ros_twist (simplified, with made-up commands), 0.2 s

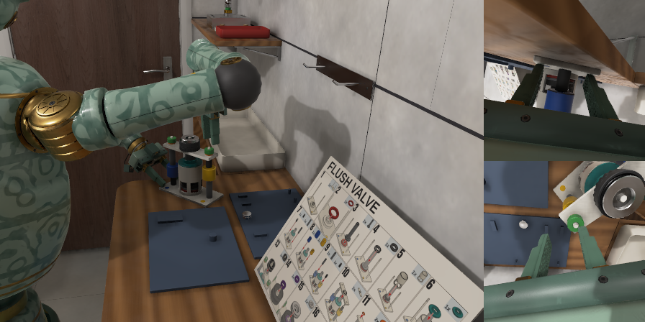R 466 -300 200, 7 -4 -100, 53 85 0, 38. L 494 -134 22, -9 -86 -51, 99 -10 0, 55. Base. Camera -426 -845 594, 82 41 -40, 46 -89 3

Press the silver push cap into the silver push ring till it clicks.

right_twist: {linear: {x: -0.032, y: -0.137, z: -0.068}, angular: {x: 0.04, y: 0.06, z: 0.04}}
right_gripper: {position: 0.038}
left_twist: {linear: {x: 0.000, y: 0.000, z: 0.000}, angular: {x: 0.00, y: 0.00, z: 0.00}}
left_gripper: {position: 0.055}
cmd_vel: {linear: {x: 0.000, y: 0.000}, angular: {z: 0.00}}
